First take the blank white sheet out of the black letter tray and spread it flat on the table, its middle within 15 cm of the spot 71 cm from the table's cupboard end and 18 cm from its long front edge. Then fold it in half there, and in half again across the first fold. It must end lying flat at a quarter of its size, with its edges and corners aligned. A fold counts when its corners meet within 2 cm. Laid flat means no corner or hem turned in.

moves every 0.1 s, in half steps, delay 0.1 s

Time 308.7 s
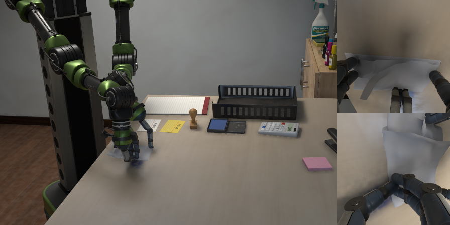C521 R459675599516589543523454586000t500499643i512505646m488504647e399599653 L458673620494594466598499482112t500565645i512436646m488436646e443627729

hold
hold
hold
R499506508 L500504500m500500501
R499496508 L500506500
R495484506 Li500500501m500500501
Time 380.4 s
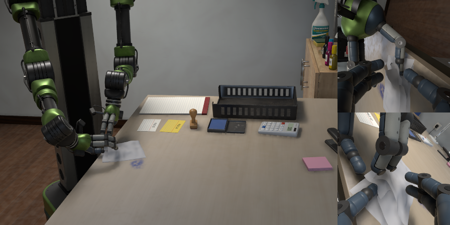C521 R439669607581540543558437448036t500473646i512526646m488526647e373612651 L434666618489550414489585551030t500524645i512477647m488477647e443633743

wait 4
R502496504
hold
hold
hold
L502500498
L505502494
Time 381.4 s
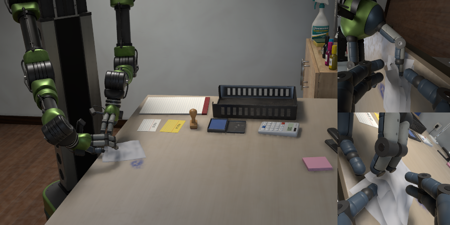C521 R439669607581540543558437448036t500473646i512526646m488526647e373612651 L434666618489550414489585551030t500524645i512477647m488477647e443633743

L507502489
L508502487
L506500487
L506498487
L503494490
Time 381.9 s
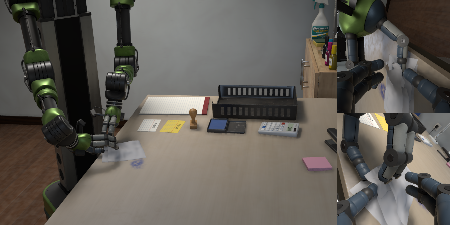C521 R439669607581540543558437448036t500473646i512526646m488526647e373612651 L436667615489550414489585551030t500524645i512477647m488477647e443632741

L503492494498500500500
L502490498
L502488498496500500500
L502486496496500502500
L500486496494500501500
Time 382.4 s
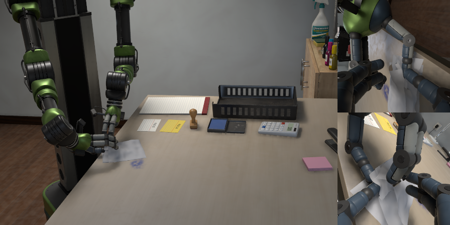C521 R439669607581540543558437448036t500473646i512526646m488526647e373612651 L436665614489549413489586550030t500524645i512477647m488477647e443632739

L500486496t500500501
L502488498494500501500
hold
R500498502
hold
